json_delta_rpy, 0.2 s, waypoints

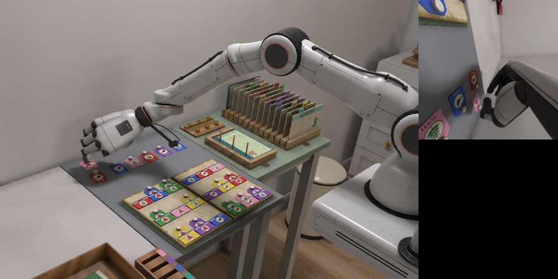R 850 332 40, 67 22 -71, -25 97 6, 3, tips 24 49 155, 25 85 157, 9 62 105, -14 57 94, -30 55 85. Base. Camera -253 1001 825, 60 -64 -48, -69 -72 9

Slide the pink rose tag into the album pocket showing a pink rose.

{"arm": {"position": {"x": 34.5, "y": 1.4, "z": -8.4}, "rotation": {"roll": 0.3, "pitch": -0.5, "yaw": 0.5}, "thumb": {"thumb_x": -0.1, "thumb_y": 0.2, "thumb_z": 0.0}, "index": {"index_x": -0.4, "index_y": 0.2, "index_z": 0.1}, "middle": {"middle_x": -0.2, "middle_y": 0.4, "middle_z": -0.3}, "ring": {"ring_x": -0.1, "ring_y": 0.2, "ring_z": -0.3}, "little": {"little_x": 0.5, "little_y": 0.1, "little_z": -0.4}}, "base": {"forward": -0.1, "left": 0.0, "turn_left": 0.0}}
